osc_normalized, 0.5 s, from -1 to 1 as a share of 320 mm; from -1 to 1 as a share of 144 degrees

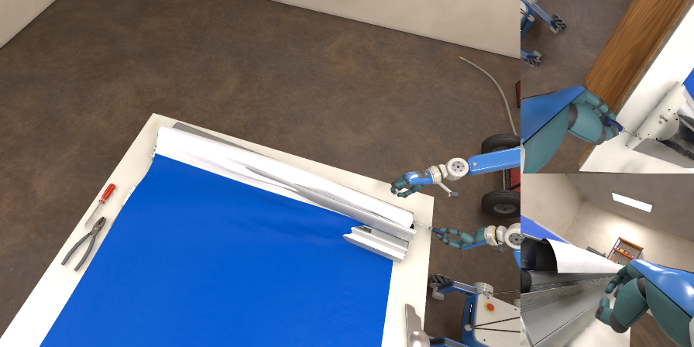R 826 -47 67, 39 44 -81, 80 28 54, 2, tips 18 34 106, 18 60 108, 7 43 74. L 626 3 26, 98 -9 -15, 14 -14 98, 8, tips 16 -36 124, 23 -60 126, 7 -57 125. Base. Camera 1073 708 1161, 19 -49 -85, -91 -41 4

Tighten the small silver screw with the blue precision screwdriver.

[0.000, 0.000, 0.000, 0.000, 0.000, 0.000, 0.95, 0.000, 0.000, 0.000, 0.000, 0.000, 0.000, 0.000, 0.000, 0.000, 0.003, 0.006, -0.009, 0.000, 0.000, 0.000, 1.00, 0.000, 0.000, 0.000, 0.000, 0.000, 0.000, 0.000, 0.000, 0.000, 0.000, 0.000, 0.000]
